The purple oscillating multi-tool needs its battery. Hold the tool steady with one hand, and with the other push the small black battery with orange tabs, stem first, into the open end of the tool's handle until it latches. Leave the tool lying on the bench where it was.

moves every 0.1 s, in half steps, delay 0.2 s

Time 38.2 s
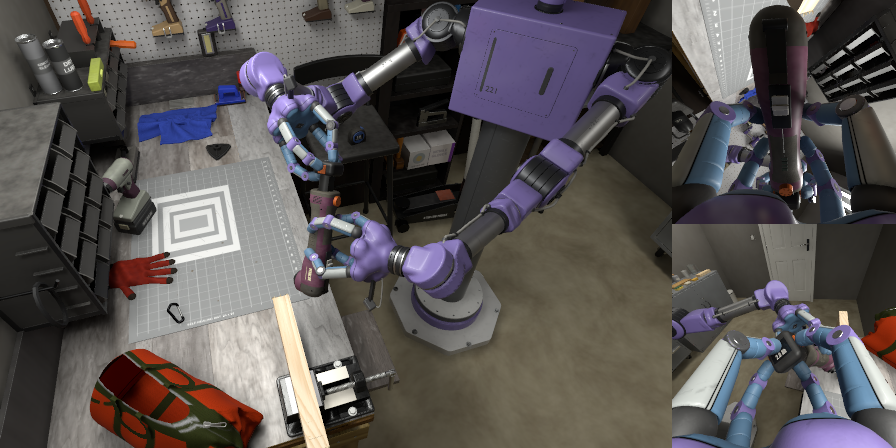C547 R493645429556535425436576488035t500481676i535500678m500535678r466500678 L491677404418525551451515414062t500542677i538493676m502461676r462506677

R499504497 Lt503477489
Lt503477489
Lt503477489
Lt503477489
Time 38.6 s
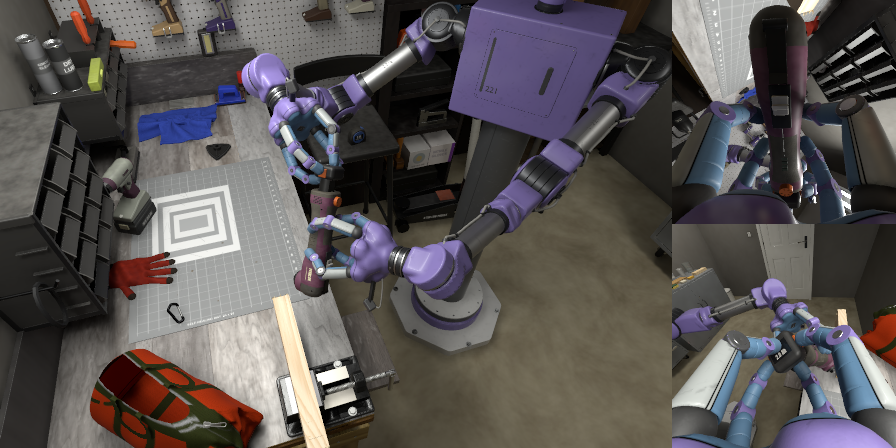C547 R494646427554537424435575490035t500481676i535500678m500535678r466500678 L491677404418524551451515414062t500542677i538493676m502461676r462506676

Rt500511494i457505471m500498496 Lt503477489
Rm500512502r542504472 Lt503477489
Rt500510495m500512502 Lt503477489
R500500500t500505497i457498472m501515502r542498472 Lt503477489
Rm501514501 L503494499t503477489
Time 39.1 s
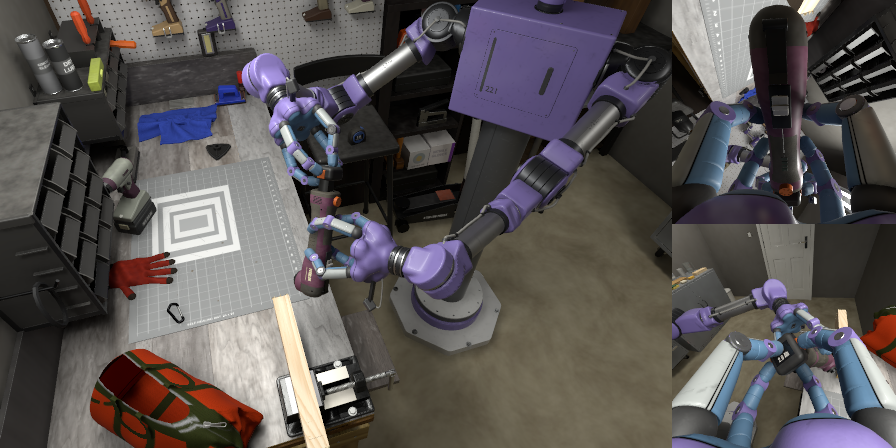C547 R494646427554537424435575490038t500486673i535507677m499543679r466505677 L491677404418524551451515414062t500542677i538493676m502461677r462506677

Rt500503499m500513500r542497472 Lt503477489
Rt500503499m500513500 Lt503477489
Lt503477489
Lt503477489
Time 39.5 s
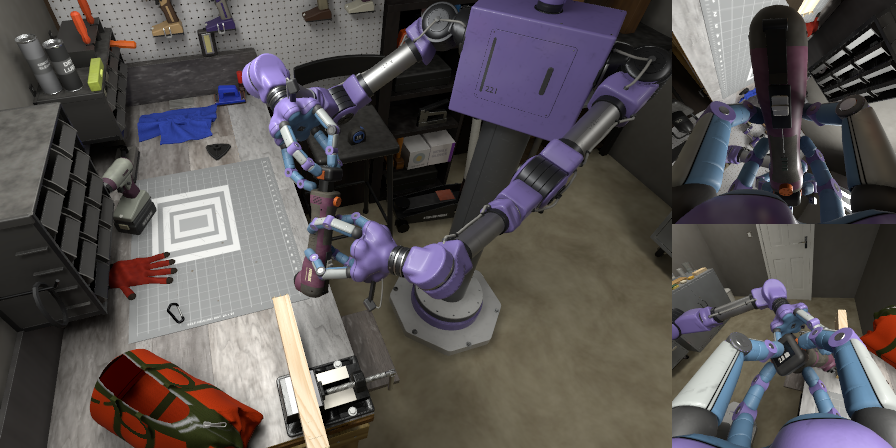C547 R494646427554537424435575490051t500486673i535507677m500556680r466505677 L491677404418525551451515414062t500542677i538493676m503461676r462506677

Lt503477489
Lt503477489
Lt503477489
Lt503477489
R500502500 Lt503477489m477536478
R499510494 Lt503477489
R496518488 Lt503477489
R495522485 Lt503477489
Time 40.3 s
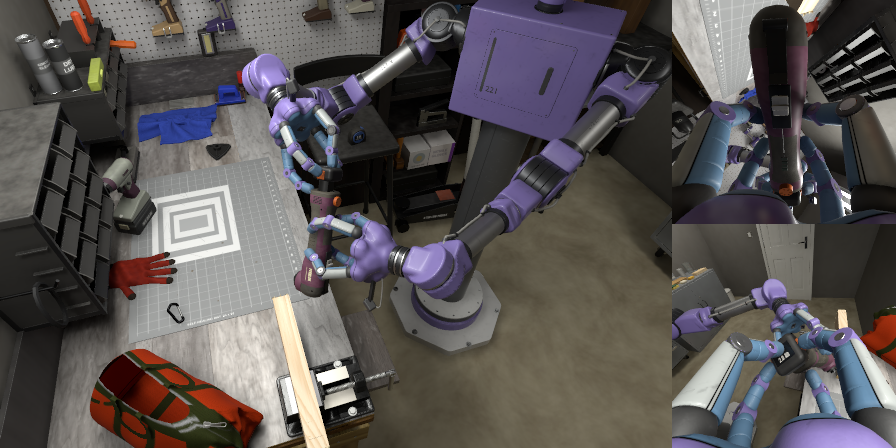C547 R494646427554537424435575490059t500486674i535506677m500564680r466505677 L491677404418524551451515414062t500542677i538493676m503461677r462506677

R497520486 Lt503477489
R499518487 Lt503477489
R498516489 Lt503477489
R496518488m500513499 Lt502476489
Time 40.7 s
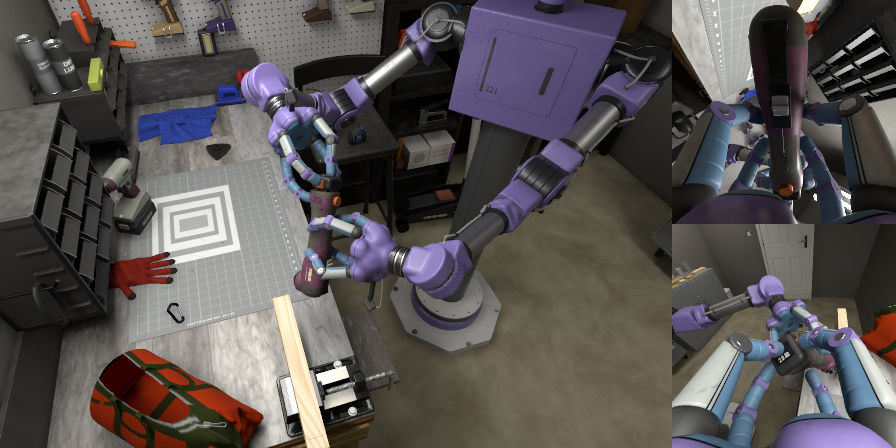C547 R493650424554536424435575489059t500486674i535506677m500564680r466505677 L491677404418524551451515414062t500542677i538493676m502461677r462506677

R496520488 Li465506481m497534481r534493481
R494522487t500505497m500512498r542500472
R495520490t500506497m500506499
Ri457499472 Lt500479490m490529484r526487485
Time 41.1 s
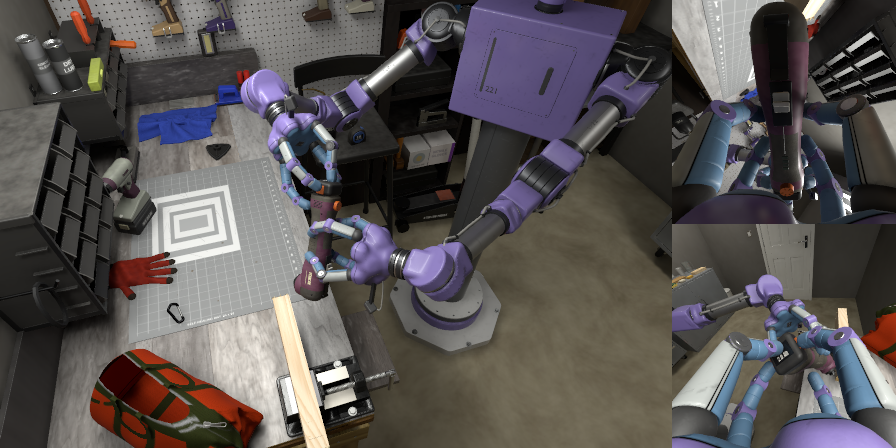C547 R493652422555536425435575489067t500484674i534505677m500571679r466503677 L491679403418525551451515414061t500543677i539496677m503463676r462509676

hold
R495508497
hold
R497506498
R498500503
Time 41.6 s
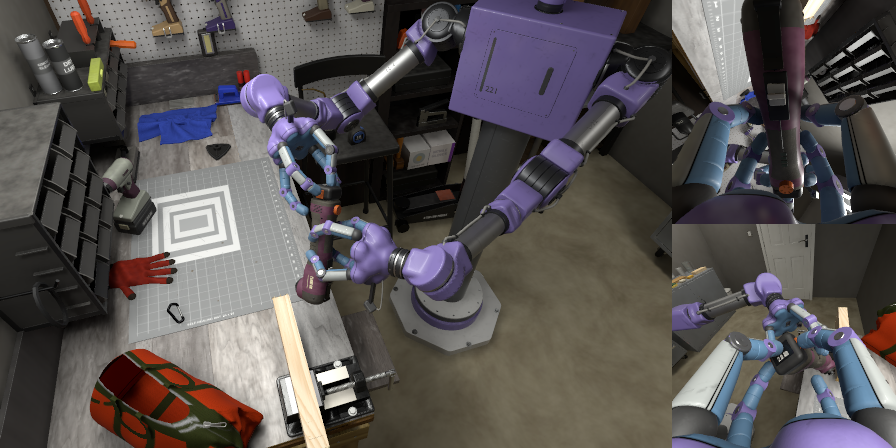C547 R493654421555536425435576489075t500484674i534505677m500579678r466503677 L491679403418525551451515414052t500540676i539491676m512468674r471515673

R499494509
R501492510
R501490510
R500490507
